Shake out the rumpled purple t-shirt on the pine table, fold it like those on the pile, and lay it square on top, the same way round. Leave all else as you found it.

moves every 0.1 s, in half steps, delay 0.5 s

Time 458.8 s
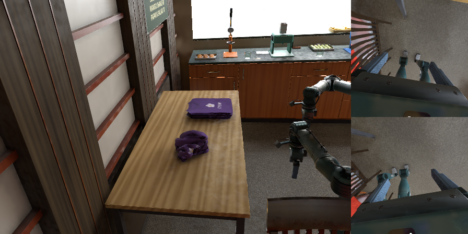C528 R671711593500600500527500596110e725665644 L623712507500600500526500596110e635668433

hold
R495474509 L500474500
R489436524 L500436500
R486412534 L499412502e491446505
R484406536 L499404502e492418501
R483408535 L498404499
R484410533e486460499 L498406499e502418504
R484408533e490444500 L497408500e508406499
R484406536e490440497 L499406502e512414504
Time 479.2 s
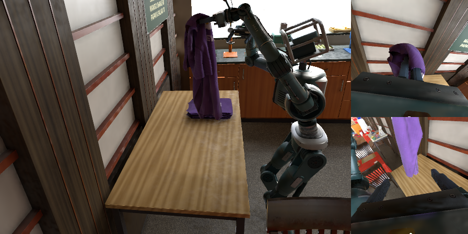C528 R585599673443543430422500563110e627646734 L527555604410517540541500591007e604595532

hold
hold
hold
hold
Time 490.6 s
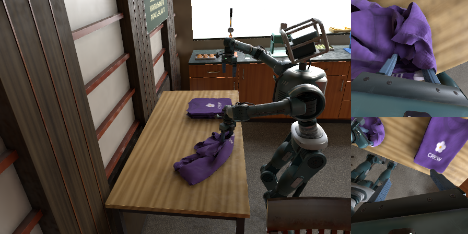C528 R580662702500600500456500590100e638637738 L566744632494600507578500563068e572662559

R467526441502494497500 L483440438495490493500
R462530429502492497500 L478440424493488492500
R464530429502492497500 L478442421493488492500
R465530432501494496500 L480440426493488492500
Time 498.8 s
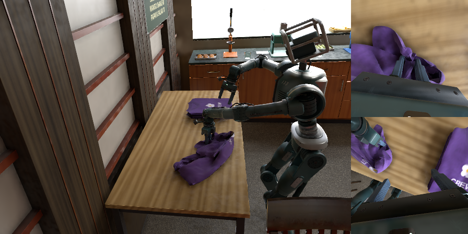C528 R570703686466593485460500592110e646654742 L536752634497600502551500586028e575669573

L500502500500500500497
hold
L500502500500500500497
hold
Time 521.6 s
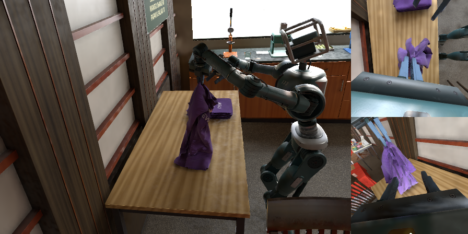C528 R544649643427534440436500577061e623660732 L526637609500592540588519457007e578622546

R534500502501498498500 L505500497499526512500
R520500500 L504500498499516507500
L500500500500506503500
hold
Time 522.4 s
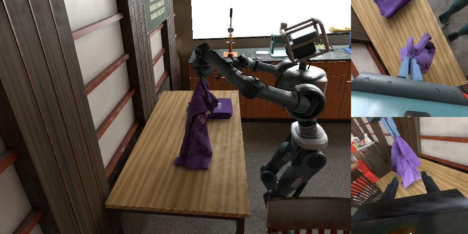C528 R558649644429534438434499575061e632659737 L528637607499593537559531425007e578622544

hold
hold
hold
hold
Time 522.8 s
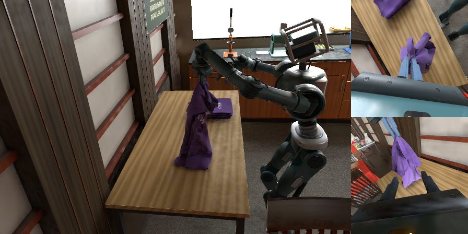C528 R558650644429535438434500575061e632659737 L527637607499593538559531425007e578622544

hold
hold
hold
hold
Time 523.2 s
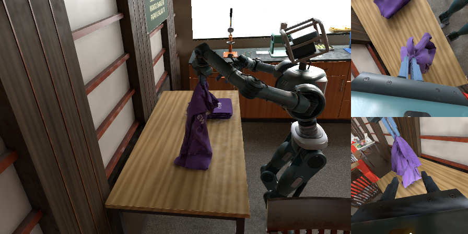C528 R558650644429535438434500575061e632659737 L527637607499593538559531425007e578622544

hold
hold
hold
hold
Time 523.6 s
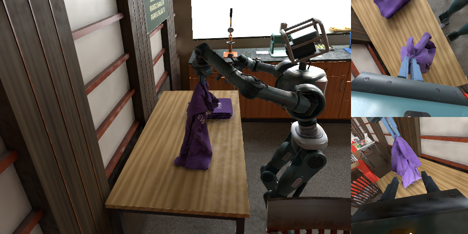C528 R558650644429535438434500575061e632659737 L527637607499593538559531425007e578622544

R481502488499500502500
R461504475498500503500
R453506469496500502500
R453504469
R455502470498500503500
R460502473
R475502483
hold
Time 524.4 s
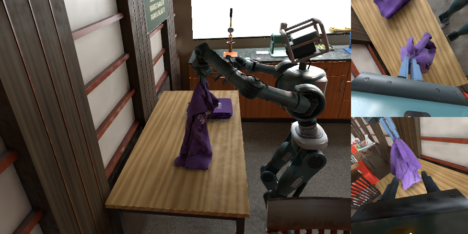C528 R553650640429533438434500575061e628660734 L527637607499593538559531425007e578622544

hold
R502500501
hold
hold
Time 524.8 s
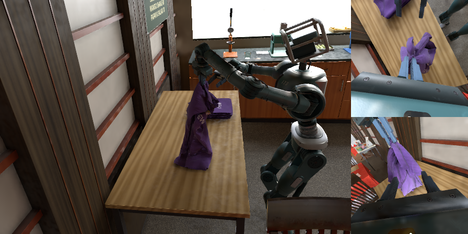C528 R543651634429531437434500575061e619662728 L527637607499593538559531425007e578622544

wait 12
R486504486500500500491
R473508473
R468512467
R468510467
R469510468
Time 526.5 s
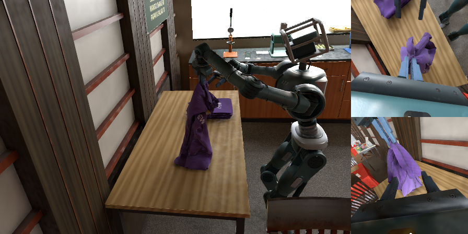C528 R543651634429531437434500575061e618662727 L527637607499593538559531425007e578622544

R469510468
R469510468
R471510472
R482506484
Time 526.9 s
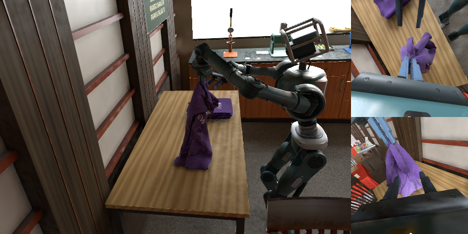C528 R538653629429531437434500575052e613663723 L527637607499593538559531425007e578622544

hold
hold
R502500501
hold
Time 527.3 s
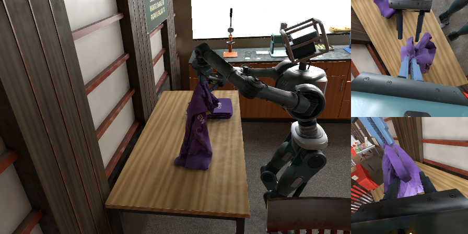C528 R531655622429531437434500575052e607664715 L527637607499593537559531425007e578622544

hold
hold
hold
hold
hold
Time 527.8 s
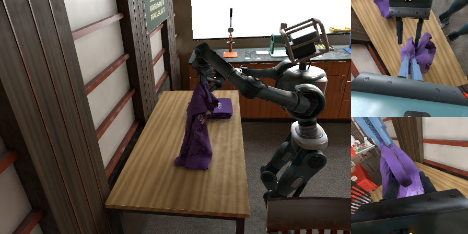C528 R529656620429531437434500575052e605664713 L527637607499593538559531425007e578622544

hold
R500500500500500500460
R500500500500500500460
R500500500500500500460
R500498500500500500461
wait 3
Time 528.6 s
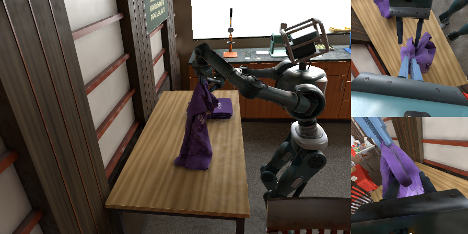C528 R529656620429531437434500575048e605664713 L527637607499593538559531425007e578622544

hold
hold
hold
hold
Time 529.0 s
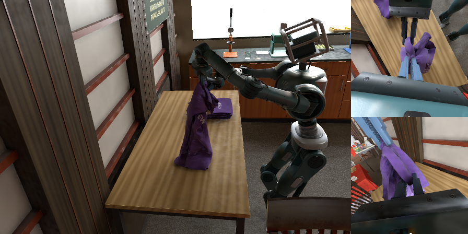C528 R529656620429531437434500575012e605664713 L527637607499593538559531425007e578622544

hold
hold
hold
hold
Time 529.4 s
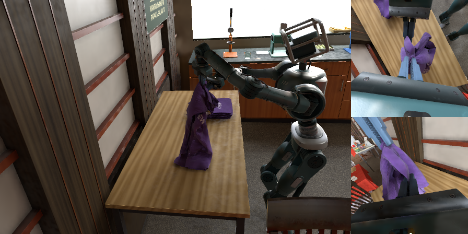C528 R529656620429531437434500575003e605664713 L527637607499593538559531425007e578622544

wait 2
R507498511
R513496523
R515496527
R515496527501500498500
R515496527
R515496527
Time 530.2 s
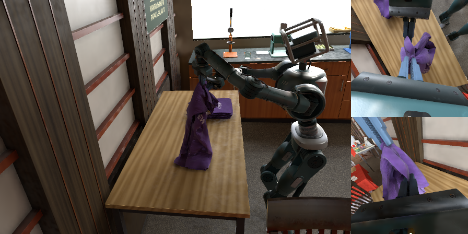C528 R529656620429531437434500575003e605664713 L527637607499593538559531425007e578622544

R515496527501502498500 L500498497499500502500
R515496530
R515496532502500497500
R515498530
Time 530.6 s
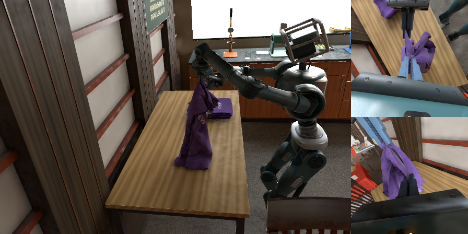C528 R532654626429531437434500575003e609664718 L527637607499593538559531425007e578622544

R514498531
R515498530501502498500
R511498519 L499496494500500500508
L501498498500500500508
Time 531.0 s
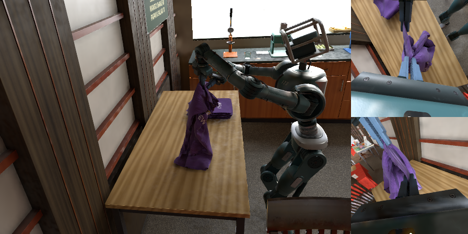C528 R535653631429532438434500575003e613663722 L528638608499593538558531425007e578622544

hold
hold
hold
L500500500
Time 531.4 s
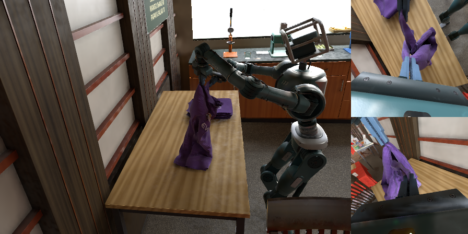C528 R538653637429534438434500575003e617661727 L527637607499593537559531425005e578622544

hold
hold
hold
hold
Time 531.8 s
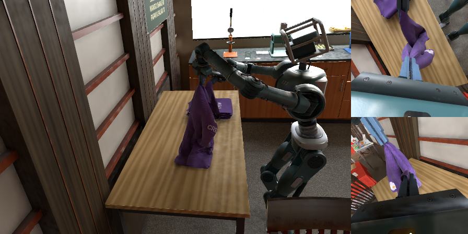C528 R538652637429534438434500575003e618661727 L527637607499593537559531425005e578622544

hold
hold
hold
hold
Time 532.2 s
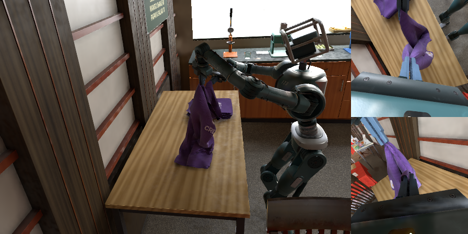C528 R538652637429534438434500575003e618661727 L527637607499593537559531425005e578622544

hold
hold
hold
hold
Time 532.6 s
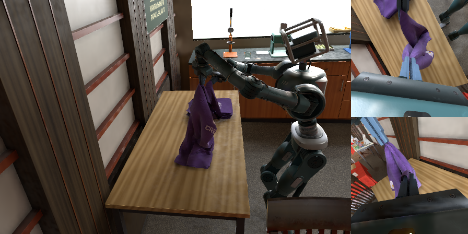C528 R538652637429534438434500575003e618661727 L527637607499593537559531425005e578622544

hold
hold
hold
hold
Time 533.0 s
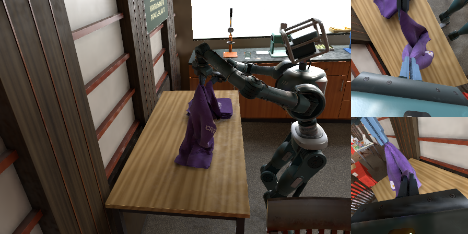C528 R538652637429534438434500575003e618661727 L527637607499593537559531425005e578622544

hold
hold
hold
hold
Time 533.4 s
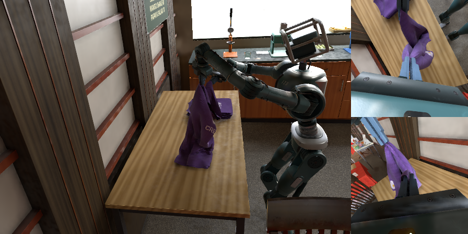C528 R538652637429534438434500575003e618661727 L527637607499593537559531425005e578622544

hold
hold
hold
R501488508500502497500 L499490492501486498490
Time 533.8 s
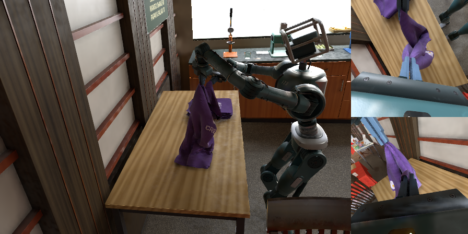C528 R538652637429534438434500575003e618661727 L527637607499593537559531425005e578622544

R504476518498504496500 L499482482502474497500
R504470521497504495500 L500478477504470495500e513486474
R504472521498504493500 L502478478504470495500
R503472522499506494500 L500478477504468495500
R502472520499506494500e508476509 L500480477504468495500
R502472520499504494500 L500480477504470495500
R504472521499504494500 L499478479502470494500
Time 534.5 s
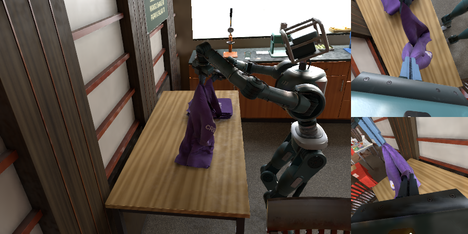C528 R539649639429535439436502577003e618660728 L527635604496592538568531434004e579622541

R504472521497504495500 L499478479502468494500
R504472521497504495500 L500480477504468495500
R502474520499506494500 L499480476504470495500
R502474520499506494500 L499478476504470495500
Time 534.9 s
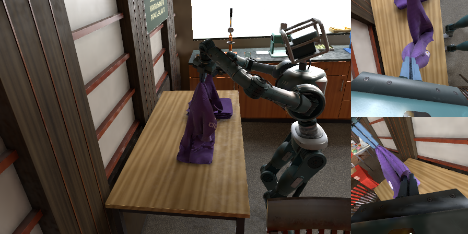C528 R539643644428538442439506579003e620655729 L527630599489591539583530453004e582619536

R504472521499504494500 L500480477502468497500
R504470521497504495500 L500478477502468497500e515484484
R503466522497506495500 L501470476507470498500e515484484
R503462525498508493500 L500462474511470499500e516486482
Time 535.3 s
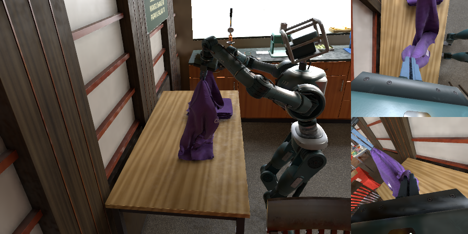C528 R540637649428540443442510581003e621652730 L527625594484591538593527475004e584617533

R503458525498510493500 L500460474513468500500
R501458524499510494500 L500458474513468500500
R501460524498508496500 L500458474512470501500
R502460527497508495500 L500460474512468501500
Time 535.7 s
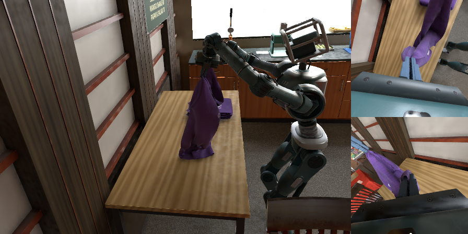C528 R541630653428542445445513583003e621648730 L527620589477590536597525499004e586615530

R503458528498510493500 L500460474513468503500
R503458525498510493500 L500458474512470501500
R501460524498510493500 L498458473513468500500
R502460527498510496500 L498458473513468500500
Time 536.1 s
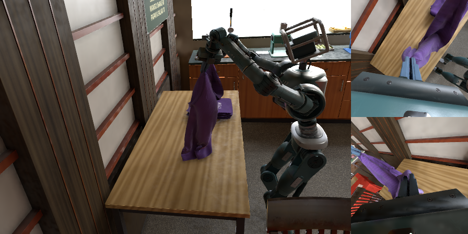C528 R541621659426545450452517586003e622643730 L527611583468587538594523525004e590612526

R503458525498508496500 L499460472512468501500e521482493
R503458525497510495500 L501458473513470503500e521480496
R503452528495512493500 L498450473515472504500e517482501
R505446527495514493500 L495442473516476505500e518480506
